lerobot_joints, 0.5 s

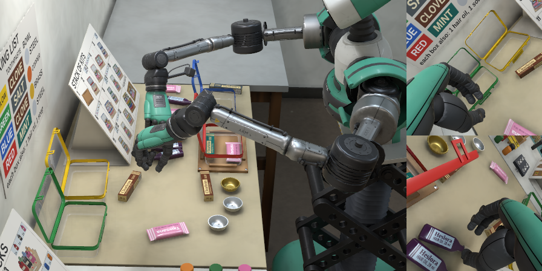R joints 91 11 -78 53 104 -74 -70, 603 27 76, 12 -5 -99, -25 96 -8, 31, tips 15 24 124, 23 70 125, 6 70 125, -10 40 66, -21 39 59. L joints 100 72 -78 94 89 -60 4, 599 344 205, 9 -4 -100, -94 32 -9, 13, tips 15 -33 124, 24 -60 125, 6 -61 125, -10 -40 66, -21 -39 60. Torso joints 200. Base. Camera 488 1582 1075, 0 -84 -54, -100 0 1
{"right_j1.pos": 91.1, "right_j2.pos": 11.4, "right_j3.pos": -78.2, "right_j4.pos": 52.8, "right_j5.pos": 104.5, "right_j6.pos": -74.1, "right_j7.pos": -70.0, "right_grip.pos": 32, "right_thumb_x.pos": 15.1, "right_thumb_y.pos": 24.5, "right_thumb_z.pos": 123.9, "right_index_x.pos": 23.4, "right_index_y.pos": 70.0, "right_index_z.pos": 125.0, "right_middle_x.pos": 6.1, "right_middle_y.pos": 70.0, "right_middle_z.pos": 125.1, "right_ring_x.pos": -9.9, "right_ring_y.pos": 40.0, "right_ring_z.pos": 65.6, "right_little_x.pos": -21.5, "right_little_y.pos": 39.1, "right_little_z.pos": 59.3, "left_j1.pos": 100.2, "left_j2.pos": 71.9, "left_j3.pos": -77.8, "left_j4.pos": 93.6, "left_j5.pos": 88.9, "left_j6.pos": -59.8, "left_j7.pos": 3.6, "left_grip.pos": 13, "left_thumb_x.pos": 14.8, "left_thumb_y.pos": -33.2, "left_thumb_z.pos": 124.5, "left_index_x.pos": 23.6, "left_index_y.pos": -60.3, "left_index_z.pos": 125.5, "left_middle_x.pos": 6.5, "left_middle_y.pos": -61.2, "left_middle_z.pos": 125.1, "left_ring_x.pos": -9.9, "left_ring_y.pos": -40.1, "left_ring_z.pos": 65.7, "left_little_x.pos": -21.3, "left_little_y.pos": -38.8, "left_little_z.pos": 59.7, "t1.pos": 199.9, "forward.pos": 0.0, "left.pos": 0.0, "turn_left.pos": 0.0}

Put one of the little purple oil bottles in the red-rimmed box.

{"right_j1.pos": 90.1, "right_j2.pos": 10.0, "right_j3.pos": -77.3, "right_j4.pos": 49.5, "right_j5.pos": 105.7, "right_j6.pos": -78.0, "right_j7.pos": -78.5, "right_grip.pos": 34, "right_thumb_x.pos": 15.2, "right_thumb_y.pos": 23.1, "right_thumb_z.pos": 123.9, "right_index_x.pos": 23.4, "right_index_y.pos": 71.2, "right_index_z.pos": 124.9, "right_middle_x.pos": 6.0, "right_middle_y.pos": 71.0, "right_middle_z.pos": 125.1, "right_ring_x.pos": -9.9, "right_ring_y.pos": 40.0, "right_ring_z.pos": 65.7, "right_little_x.pos": -21.3, "right_little_y.pos": 39.1, "right_little_z.pos": 59.4, "left_j1.pos": 100.2, "left_j2.pos": 71.9, "left_j3.pos": -77.8, "left_j4.pos": 93.5, "left_j5.pos": 88.9, "left_j6.pos": -59.8, "left_j7.pos": 3.6, "left_grip.pos": 13, "left_thumb_x.pos": 14.8, "left_thumb_y.pos": -33.3, "left_thumb_z.pos": 124.5, "left_index_x.pos": 23.6, "left_index_y.pos": -60.3, "left_index_z.pos": 125.5, "left_middle_x.pos": 6.5, "left_middle_y.pos": -60.5, "left_middle_z.pos": 125.3, "left_ring_x.pos": -10.0, "left_ring_y.pos": -40.0, "left_ring_z.pos": 65.7, "left_little_x.pos": -20.6, "left_little_y.pos": -38.8, "left_little_z.pos": 59.5, "t1.pos": 199.9, "forward.pos": 0.2, "left.pos": 0.0, "turn_left.pos": 0.0}
